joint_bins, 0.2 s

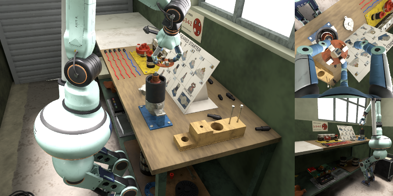R joints 31 -9 117 31 79 -68, 293 -42 1090, 3 48 -88, 89 39 25, 72, tips 0 -46 146, 32 19 145, -41 25 147. Torso joints 216. Base. Camera -81 -934 1509, 27 79 -55, 95 -32 0

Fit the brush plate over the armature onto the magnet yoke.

129 119 151 129 118 119 102 128 128 128 128 128 128 128 128 128 128 128 128 128
